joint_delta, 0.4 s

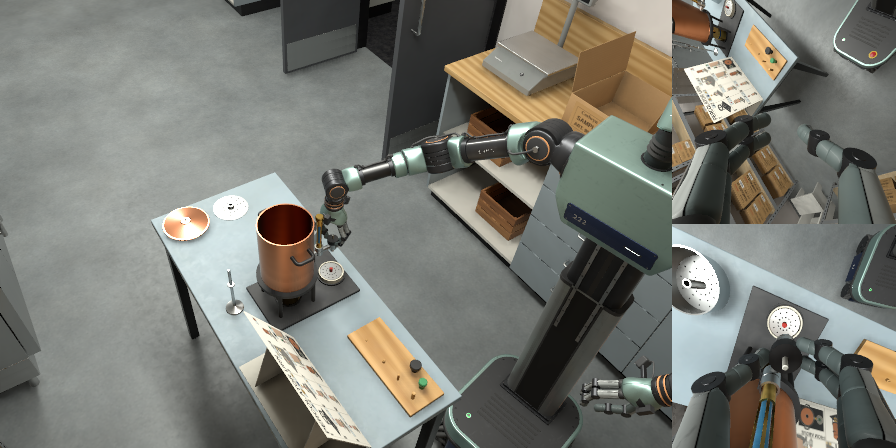R joints 8 55 52 57 -76 -137, 372 -680 979, 0 0 -100, -27 96 0, 28, tips 0 -23 145, 12 21 147, -12 23 147. L joints 5 37 131 69 -97 -23, 419 193 1208, 22 -53 -82, -42 70 -57, 28, tips 0 23 145, 12 -22 147, -12 -22 146. Torso joints 932. Base. Camera 1246 203 2363, -49 -48 -73, -73 68 3

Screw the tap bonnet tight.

R502498499497499976484t500508497i500493498m500491497 L501498499499498499501t500500500i500500500m500500500 B500500500
